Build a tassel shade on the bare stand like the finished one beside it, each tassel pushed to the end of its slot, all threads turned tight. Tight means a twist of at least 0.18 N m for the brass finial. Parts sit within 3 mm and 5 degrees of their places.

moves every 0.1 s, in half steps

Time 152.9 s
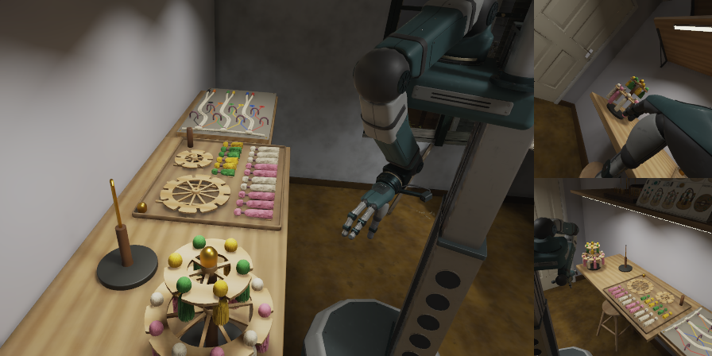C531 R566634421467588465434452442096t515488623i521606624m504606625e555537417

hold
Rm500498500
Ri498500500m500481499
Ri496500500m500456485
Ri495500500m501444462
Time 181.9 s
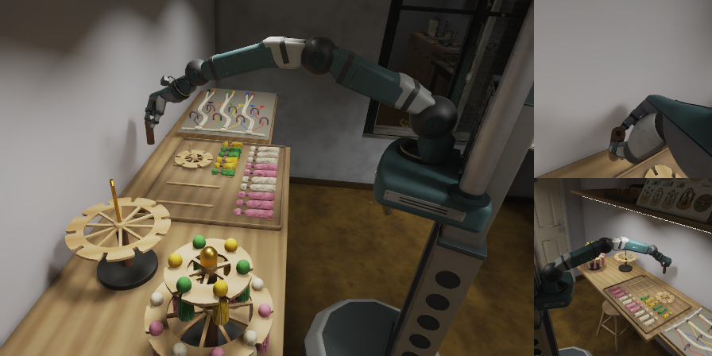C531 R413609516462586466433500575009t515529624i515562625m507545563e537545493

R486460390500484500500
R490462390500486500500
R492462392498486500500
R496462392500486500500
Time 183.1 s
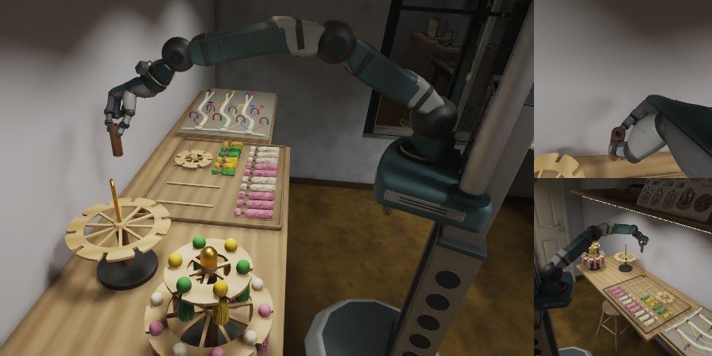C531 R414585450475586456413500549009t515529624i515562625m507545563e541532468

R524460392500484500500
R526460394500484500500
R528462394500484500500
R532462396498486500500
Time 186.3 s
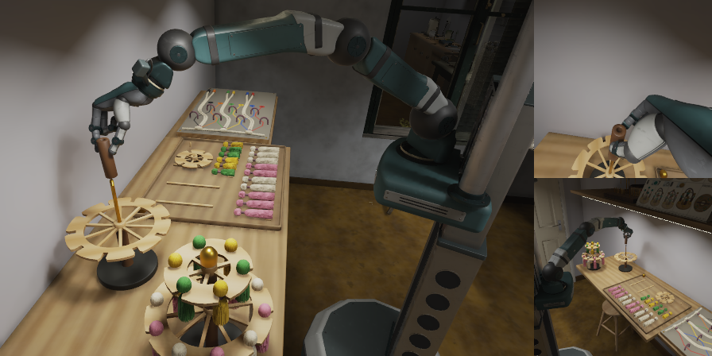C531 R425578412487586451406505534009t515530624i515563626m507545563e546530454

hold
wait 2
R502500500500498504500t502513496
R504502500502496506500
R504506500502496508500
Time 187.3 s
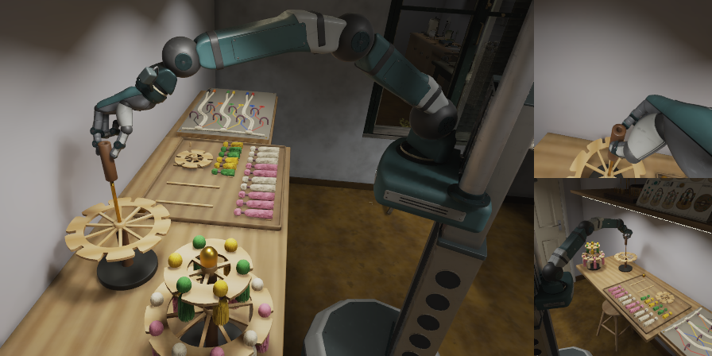C531 R425580412484586452405500531009t515530624i515563626m507545563e547527454

R502510500
R502510502
R500508502
R500506500
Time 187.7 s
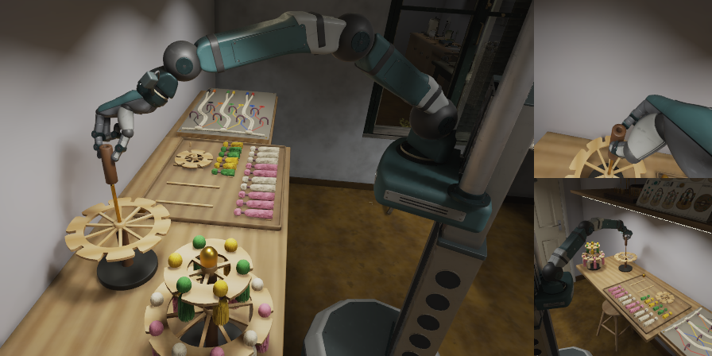C531 R426582412484586452405500531009t515530624i515563626m507545563e547528455

hold
hold
R500498500
R500500500
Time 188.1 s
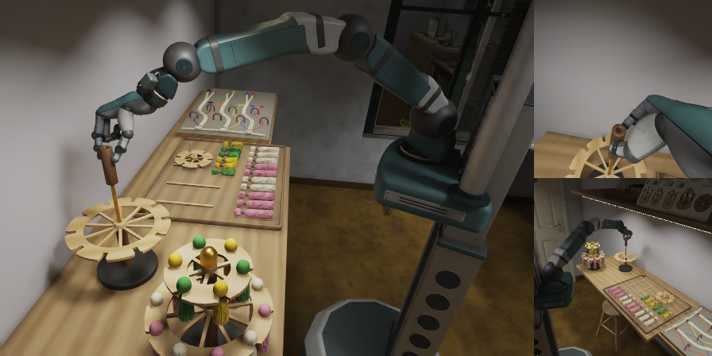C531 R426582412484586452405500531009t515530624i515563626m507545563e547528454

R500512500
R502530500
R500550500
R502566500
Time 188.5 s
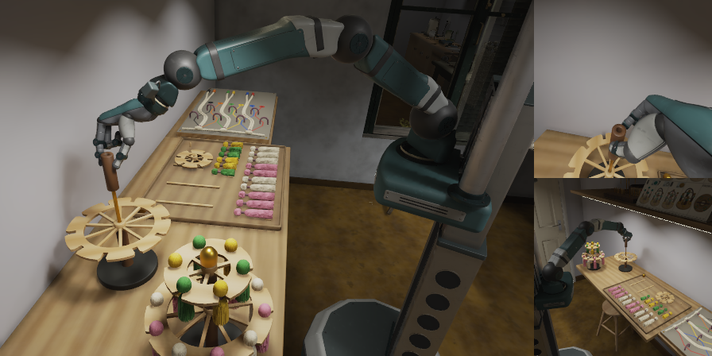C531 R426588412484586452405500531009t515530624i515563626m507545563e546529454

R502572500
R502570500
R502566500
R502558500
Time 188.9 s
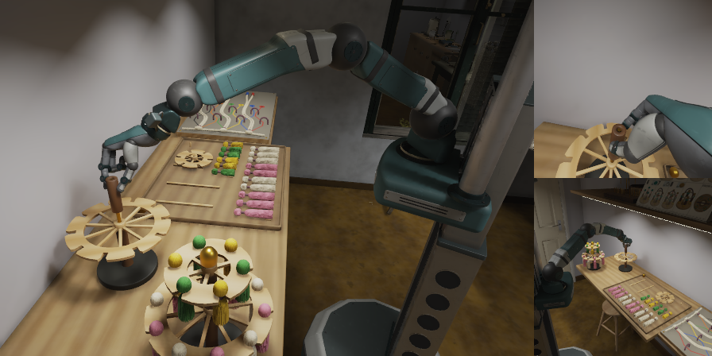C531 R426602412484586452405500531009t515530624i515564626m507545563e544533454

R502540500
R502522500t501512497i503485495
hold
hold
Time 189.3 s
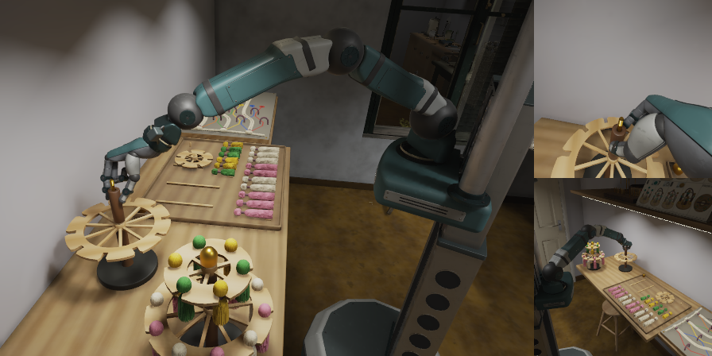C531 R426607412484586452405500531009t515530624i516564626m507545563e543535453

hold
Rt500506499i500492498
Rt500500499i499500500
Rt500498500i500502500
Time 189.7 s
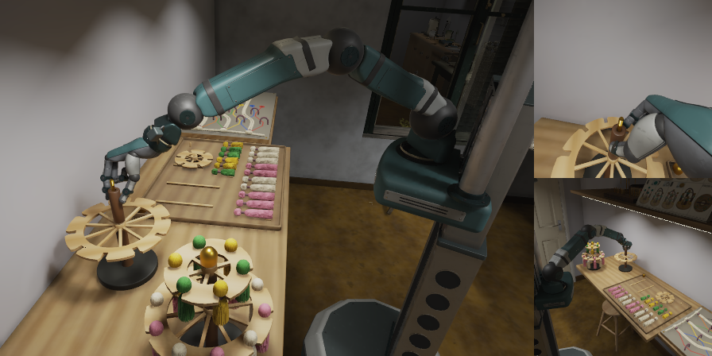C531 R426608412484586452405500531010t515530624i515564626m507545563e543535453

Rt500496500i501504500
Rt500493500i501507499m500500502
Rt500494500m500499506
Ri499503499m499500507
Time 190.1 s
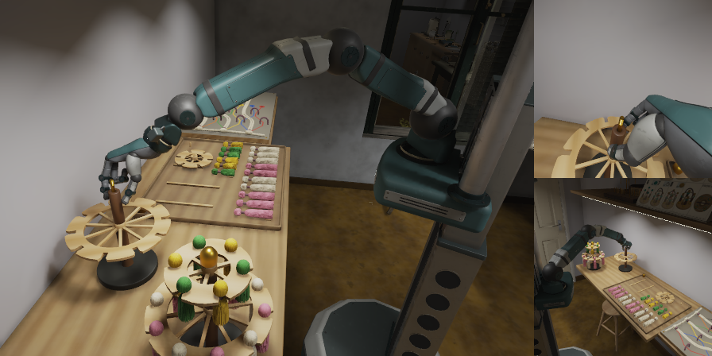C531 R426608412484586452405500531019t515524624i516571625m507544565e543535453

Ri499500500m499500506
Rm499500506
Rm500500502
R500500500m500500502
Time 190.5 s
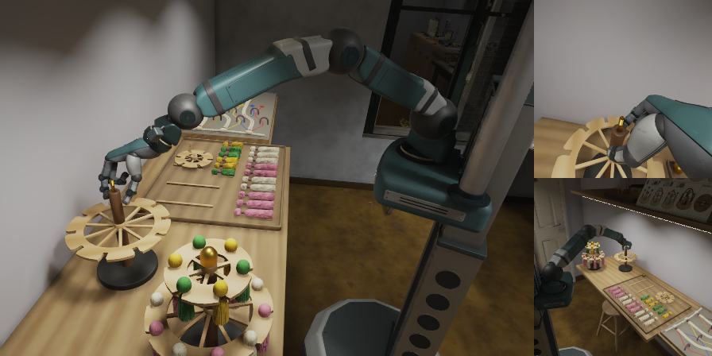C531 R426608412484586452405500531020t515523624i515571625m506544573e543535453

Rm500500502
hold
R502490506
R506470516500502502500
R506454540502504502500
R504446568504504502500
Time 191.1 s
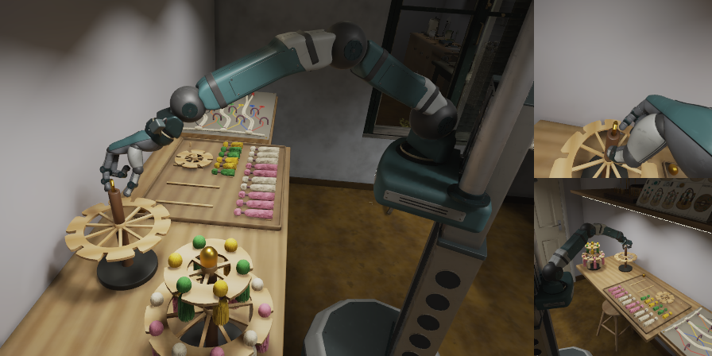C531 R427603415483586453405499533020t515523624i515571625m506544574e545531455

R500462590508506502500
R494488602508506502500
R490510608510506500500
R490520610512506500500
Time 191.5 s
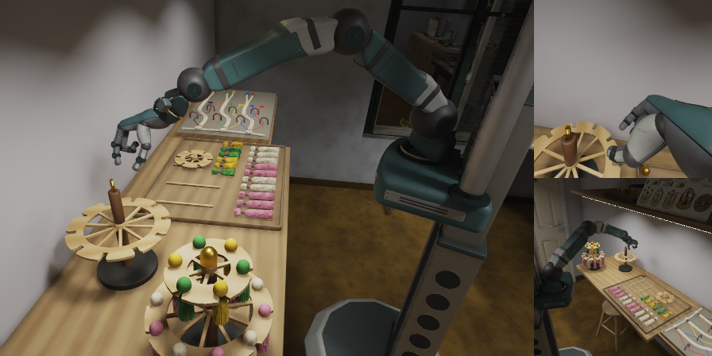C531 R425599435480589459407496536020t515523624i515571625m506544574e546526463

R494520610512506500500
R498520612512506500500
R502518614512506500500
R504520614512506500500
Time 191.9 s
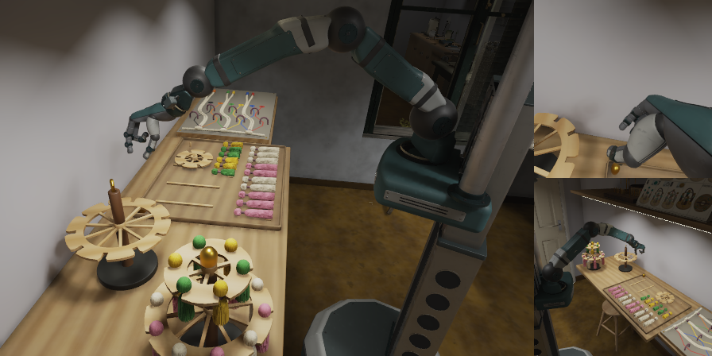C531 R425603458478592467408493540020t515523624i515571625m506544574e546526471

R508518612510506500500
R512518610510506498500
R516520612512506498500
R518520612512506498500
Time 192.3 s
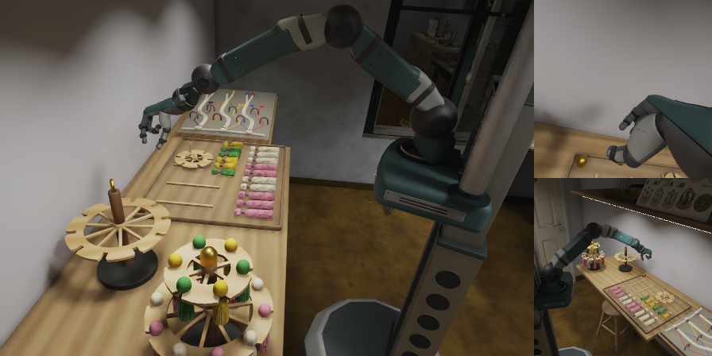C531 R427607481478594475410490543020t515523624i515571625m506544574e546525479

R520518610510506498500
R524518608510506498500
R528518608512506496500
R532518608512506496500
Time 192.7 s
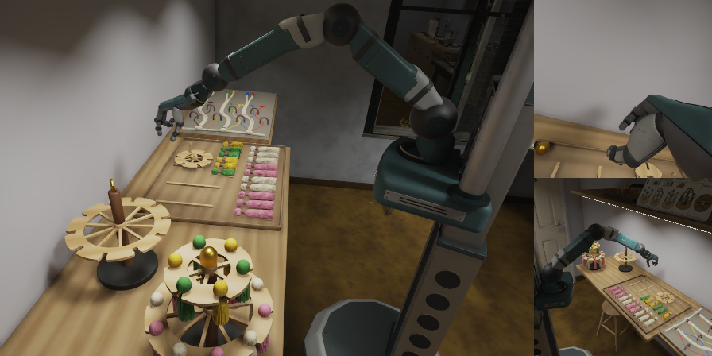C531 R432611503478596483412488546020t515523624i515571625m506544574e547525487

R534520608510506496500
R536520606510506496500
R540520604510506496500
R544518604510506496500
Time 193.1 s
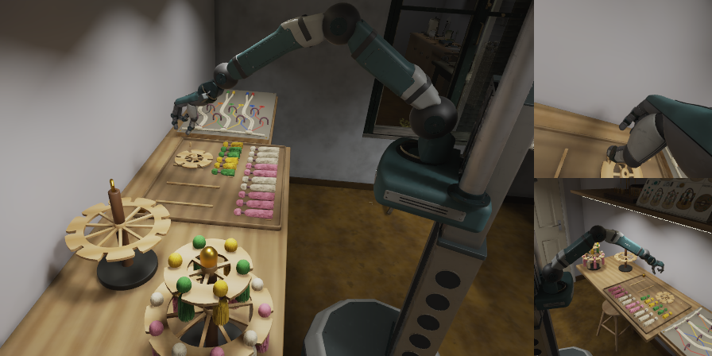C531 R439615525481598491414487549020t515523624i515571625m506544574e549526495

R548518602510506496500
R552518600510506494500
R554520598510504494500
R556520598510504494500
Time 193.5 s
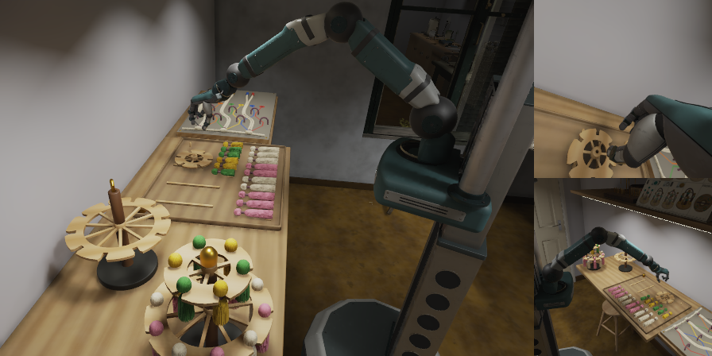C531 R449619545484599499415487551020t515523624i515571625m506544574e552526502

R560520596510506494500
R562518594510506494500
R566518592510506494500
R568520590510506492500
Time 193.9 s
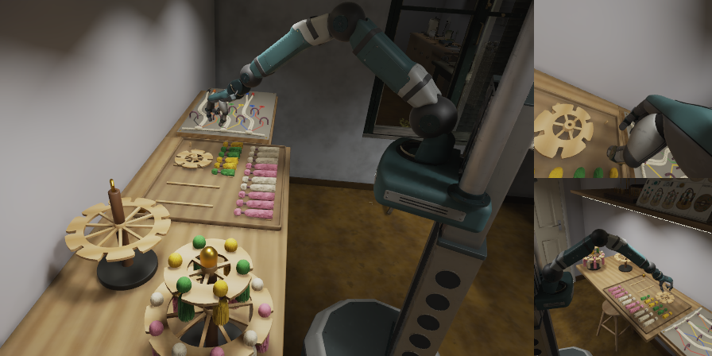C531 R462623565488599506417487554020t515523624i515571625m506544574e556526510

R572520588508506492500
R574518586508506492500
R576518582508506492500
R578518580508506492500
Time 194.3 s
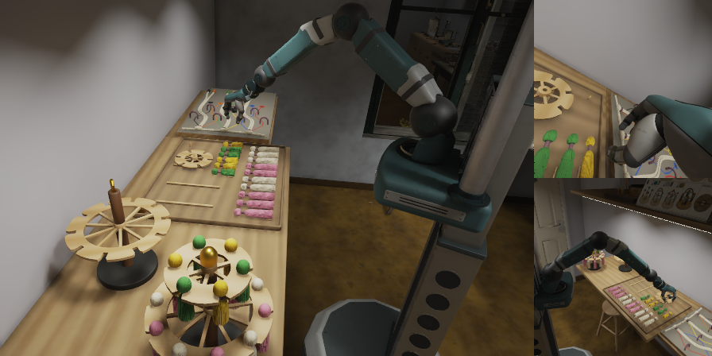C531 R477627582494599512418488557020t515523624i515571625m506544574e561527517

R582518578508506492500
R584518576508506492500
R578518566508504492500
R562514550506504492500
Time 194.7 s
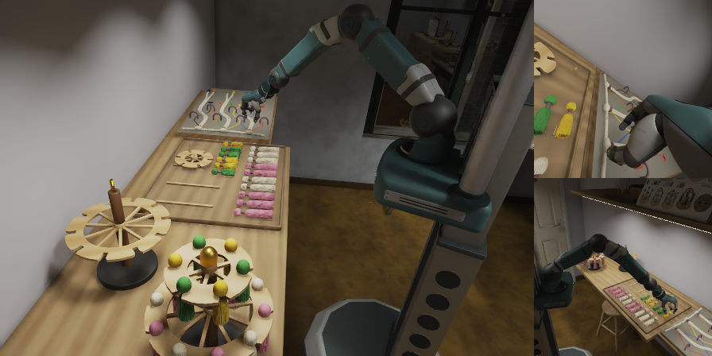C531 R493631597500598518420489559020t515523624i515571625m506544574e566527524

R540508532
hold
R506500506
hold
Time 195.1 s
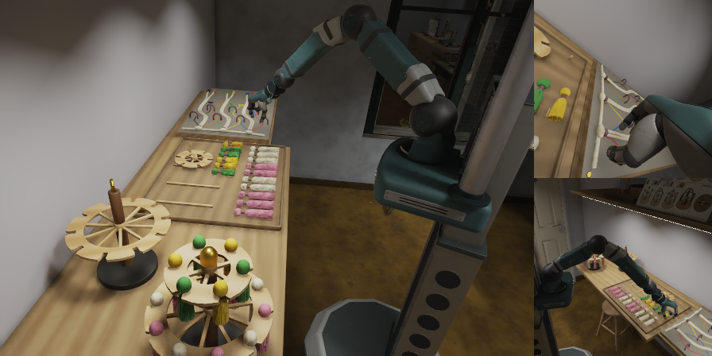C531 R498632601503598519421490560020t515523624i515571625m506544574e568528526

hold
hold
B500500501
B500500508
B500500521
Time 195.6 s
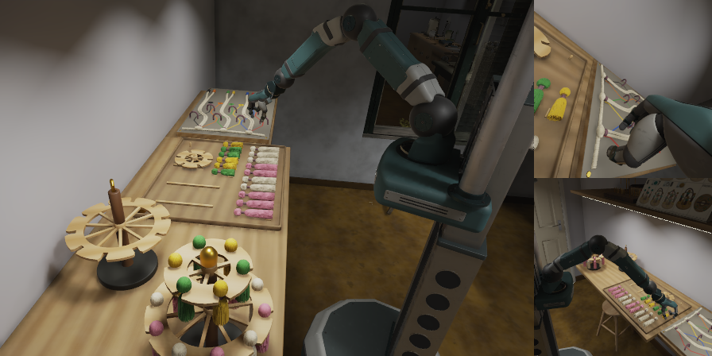C531 R498632601502598519420490560020t515523624i515571625m506544574e567528525

R500500498 B500500536
R498500496 B500500550
B500500562
B500500570
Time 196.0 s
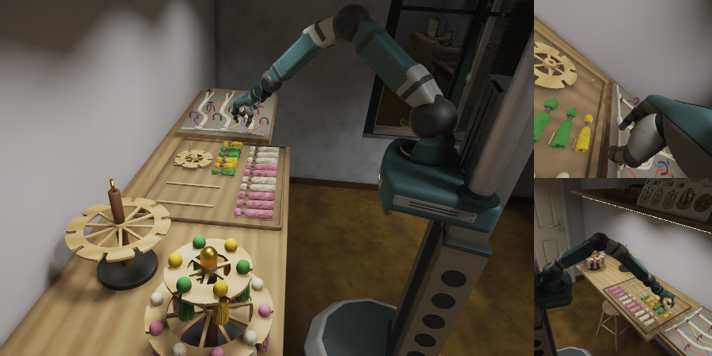C531 R481632582500598519413490548020t515523624i515571625m506544574e560528517

R500500498 B500500575
B500500576
B500500575
B500500569
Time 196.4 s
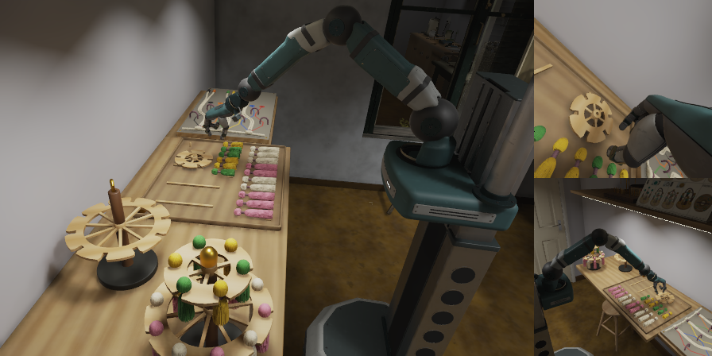C531 R459632547496598519405490528020t515523624i515571625m506544574e551528501

B500500562
B500500550
R500500502 B500500537
B500500522
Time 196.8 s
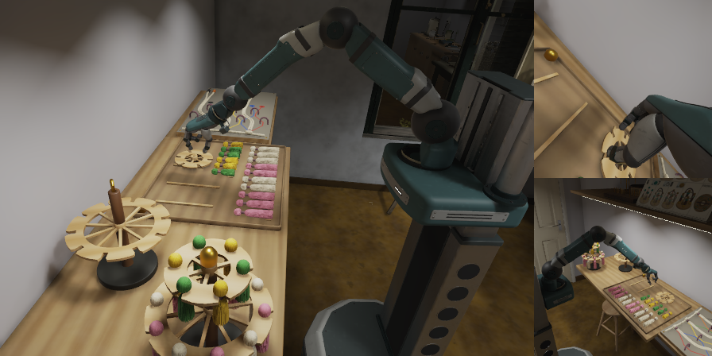C531 R449632521493598518401490514020t515523624i515571625m506544574e547528489

R500500502 B503500510
R500500502 B514500512
B530501524
B544501538
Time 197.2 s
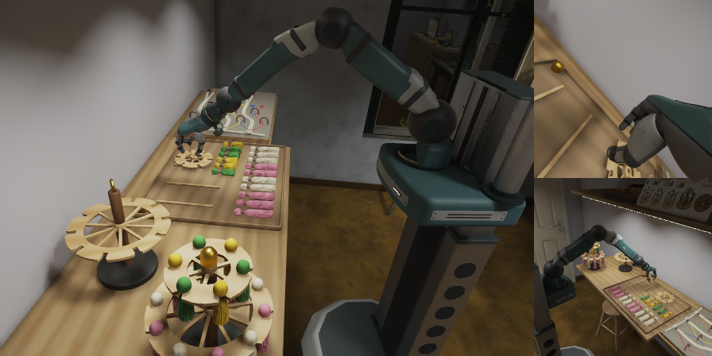C531 R442632513492598518401490509020t515523624i515571625m506544574e540528485

R494504496 B550502542
B548502540
B537501531
B520500516
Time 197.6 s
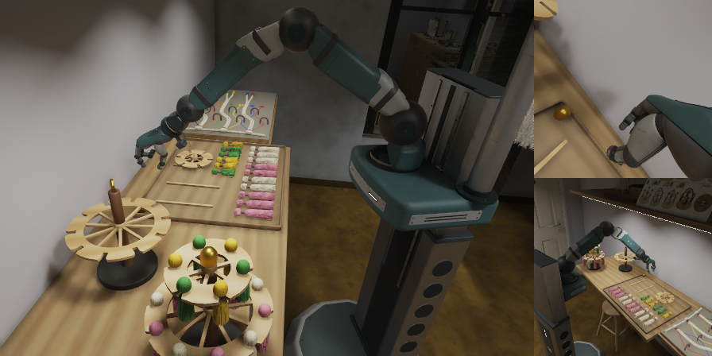C531 R418633489490598517400491498020t515523624i515571625m506544574e520528473

R504496504
hold
hold
hold
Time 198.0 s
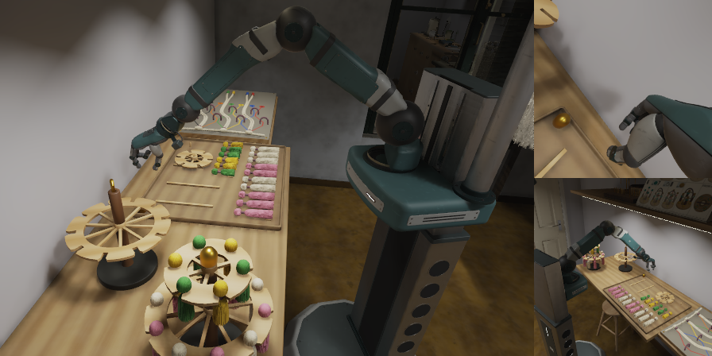C531 R417632488490598517401490497020t515523624i515571625m506544574e518528472

hold
hold
hold
hold
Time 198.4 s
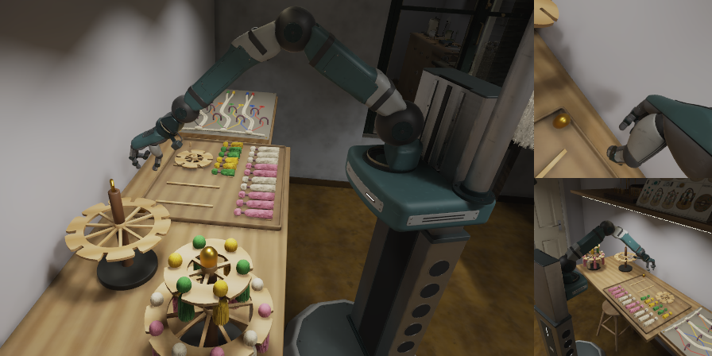C531 R417632488490598517401490497020t515523624i515571625m506544574e518528472

R504502520502502500500t500499500i500501500
R510506544504502498500
R518510572508504498500
R524512590510504496500
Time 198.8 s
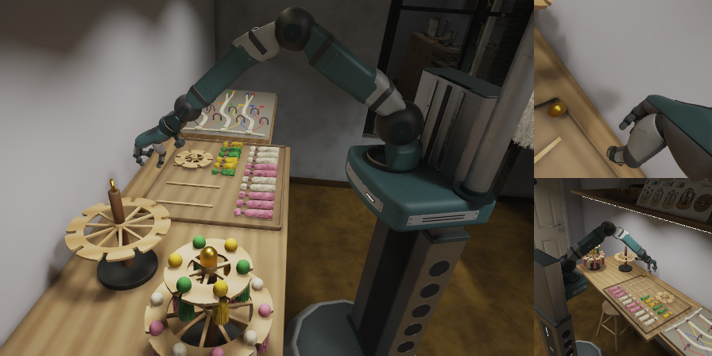C531 R419633496491598520400491498021t515522624i515572625m506544574e519528475

R530514598510506496500
R532514600510506496500
R536514600510506496500
R538512600510506496500
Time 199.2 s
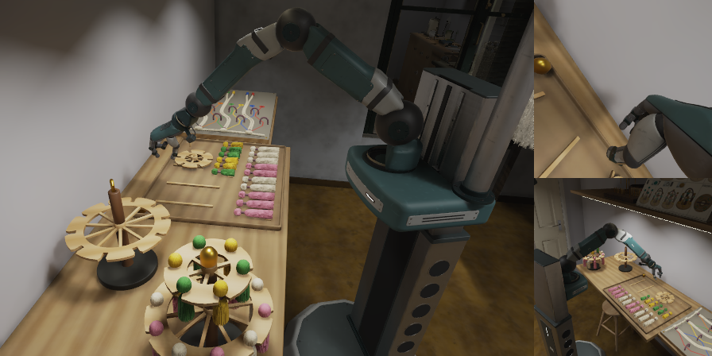C531 R425636516495596527400494502021t515522624i515572625m506544574e520529483

R542512598510506494500
R544512598510504494500
R548512596510504494500
R548512592510506496500
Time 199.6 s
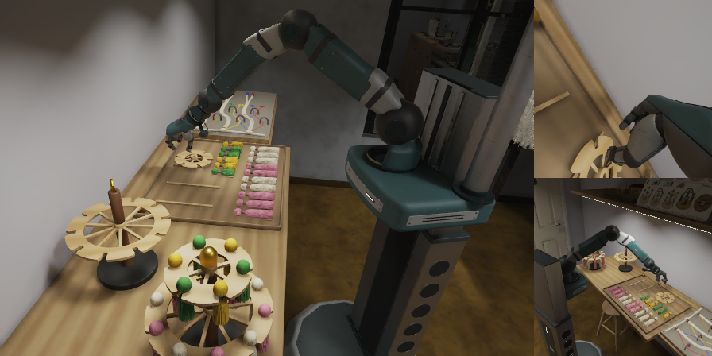C531 R434639536500594533400498505021t515522624i515572625m506544574e523530492

R544510576508504496500
R534508554504504496500
R518504530
hold
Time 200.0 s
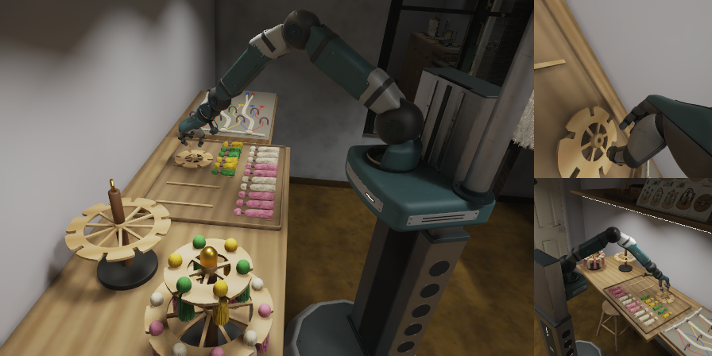C531 R441640548503593536400500508021t515522624i515572625m506544574e525531497

hold
hold
R502512502502500500500
R502528504
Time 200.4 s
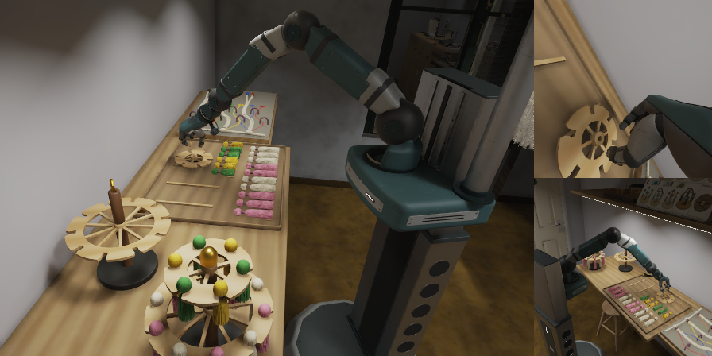C531 R441642548503593537400500508021t515522624i515572625m506544574e525532497

R502542504
R502546502
R502544500
R500536500
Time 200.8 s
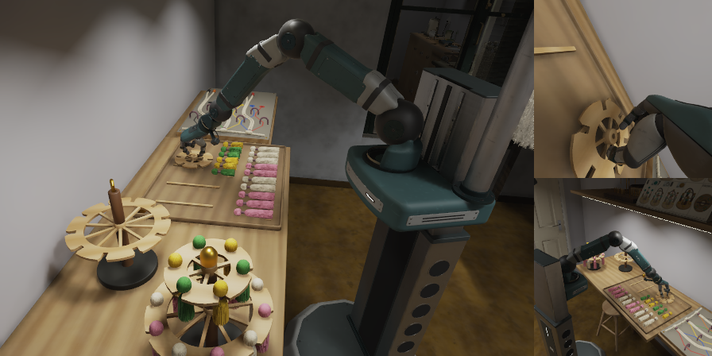C531 R441651549503593537400500508021t515522624i515572625m506544574e522537499

R500524500
R500516500
hold
R500508500
